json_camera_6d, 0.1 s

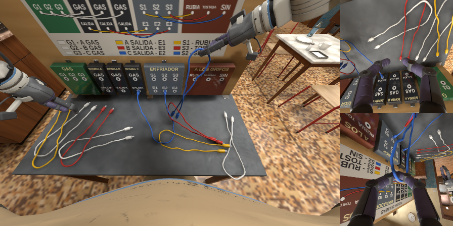R 112 -209 385, -63 4 78, -56 67 -49, 0, tips 0 -4 145, 0 5 147. L -363 -10 407, 4 41 91, -99 -14 10, 27, tips 0 22 146, 0 -22 147. Base. Head 0 54. Camera 568, 0 -58 -81
{"right": {"position": [0.112, -0.209, 0.385], "rotation": [0.544, 0.737, 0.401, -0.557, 0.674, -0.485], "gripper": 0.000, "thumb": [0.000, -0.004, 0.145], "index": [0.000, 0.005, 0.147]}, "left": {"position": [-0.363, -0.010, 0.407], "rotation": [-0.166, 0.902, -0.399, -0.985, -0.137, 0.101], "gripper": 0.027, "thumb": [0.000, 0.022, 0.146], "index": [0.000, -0.022, 0.147]}, "base": [0.000, 0.000, 0.000], "head": [-0.001, 0.944]}

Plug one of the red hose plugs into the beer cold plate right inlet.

{"right": {"position": [0.082, -0.217, 0.364], "rotation": [0.506, 0.760, 0.408, -0.599, 0.650, -0.467], "gripper": 0.001, "thumb": [0.000, 0.023, 0.127], "index": [0.000, -0.035, 0.114]}, "left": {"position": [-0.363, -0.010, 0.407], "rotation": [-0.166, 0.902, -0.398, -0.985, -0.137, 0.101], "gripper": 0.027, "thumb": [0.000, 0.023, 0.146], "index": [0.000, -0.021, 0.146]}, "base": [0.000, 0.000, 0.000], "head": [-0.002, 0.942]}
